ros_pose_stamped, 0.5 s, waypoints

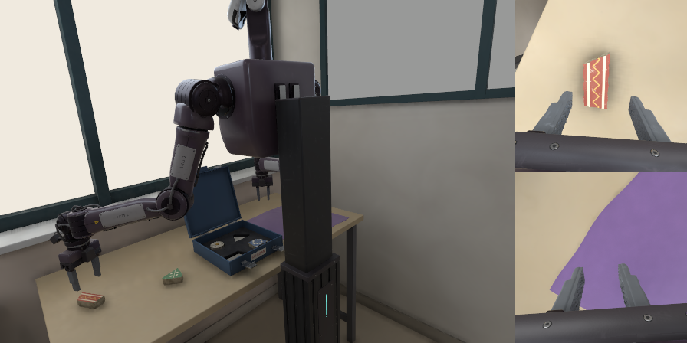R 481 -344 108, 0 0 -100, -71 -71 0, 41. L 386 537 89, 0 -1 -100, 49 -87 1, 69. Base. Camera -635 640 612, 74 -63 -23, -66 -75 -7
right_pose: {position: {x: 0.4810, y: -0.3437, z: 0.1077}, orientation: {x: -0.924, y: 0.382, z: -0.002, w: 0.001}}
right_gripper: {position: 0.0408}
left_pose: {position: {x: 0.3860, y: 0.5374, z: 0.0889}, orientation: {x: 0.968, y: 0.253, z: -0.001, w: 0.004}}
left_gripper: {position: 0.0686}
base: {forward: 0.0000, left: 0.0000, turn_left: 0.000}

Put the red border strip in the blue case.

right_pose: {position: {x: 0.4808, y: -0.3441, z: 0.1076}, orientation: {x: -0.924, y: 0.382, z: -0.002, w: 0.001}}
left_pose: {position: {x: 0.3864, y: 0.5465, z: 0.0890}, orientation: {x: 0.966, y: 0.257, z: -0.002, w: 0.001}}
base: {forward: -0.0002, left: -0.0002, turn_left: 0.000}
